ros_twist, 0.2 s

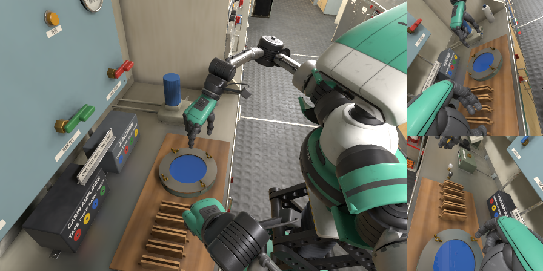R 434 -64 195, 0 0 -100, 55 83 0, 47, tips 15 4 124, 15 89 126, 6 44 74, -10 40 66, -21 39 59. L 364 254 220, 0 0 -100, -46 89 0, 25, tips 15 -27 124, 23 -67 126, 6 -68 125, -10 -40 66, -22 -39 59. Base. Camera 366 493 722, 8 -73 -68, -99 -14 4

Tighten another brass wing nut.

right_twist: {linear: {x: -0.090, y: -0.043, z: 0.055}, angular: {x: 0.01, y: -0.04, z: -0.05}}
right_gripper: {position: 0.047}
right_thumb: {thumb_x: 0.000, thumb_y: 0.000, thumb_z: 0.000}
right_index: {index_x: 0.000, index_y: 0.000, index_z: 0.000}
right_middle: {middle_x: 0.000, middle_y: 0.000, middle_z: 0.000}
right_ring: {ring_x: 0.000, ring_y: 0.000, ring_z: 0.000}
right_little: {little_x: 0.000, little_y: 0.000, little_z: 0.000}
left_twist: {linear: {x: 0.000, y: 0.000, z: 0.000}, angular: {x: 0.00, y: 0.00, z: 0.00}}
left_gripper: {position: 0.025}
left_thumb: {thumb_x: 0.000, thumb_y: 0.000, thumb_z: 0.000}
left_index: {index_x: 0.000, index_y: 0.000, index_z: 0.000}
left_middle: {middle_x: 0.000, middle_y: 0.000, middle_z: 0.000}
left_ring: {ring_x: 0.000, ring_y: 0.000, ring_z: 0.000}
left_little: {little_x: 0.000, little_y: 0.000, little_z: 0.000}
cmd_vel: {linear: {x: 0.000, y: 0.000}, angular: {z: 0.00}}
